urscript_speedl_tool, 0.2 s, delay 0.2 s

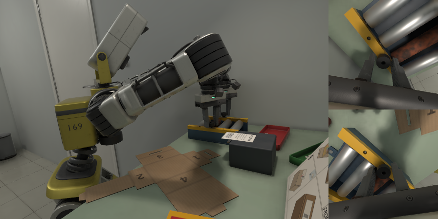R 165 224 694, 0 100 0, -93 0 -36, 33. L 256 224 825, 0 100 0, -99 0 -13, 33. Base. Camera 301, -2 21 98, 100 9 0

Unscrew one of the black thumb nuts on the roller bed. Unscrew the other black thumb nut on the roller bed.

speedl(in_tool([0.000, 0.001, -0.002, 0.00, -0.01, -0.63]), a=5) # right
rq_move(203) # right
speedl(in_tool([0.002, 0.000, 0.001, 0.01, 0.01, -0.63]), a=5) # left
rq_move(202) # left
set_base([0.000, 0.000, 0.00])
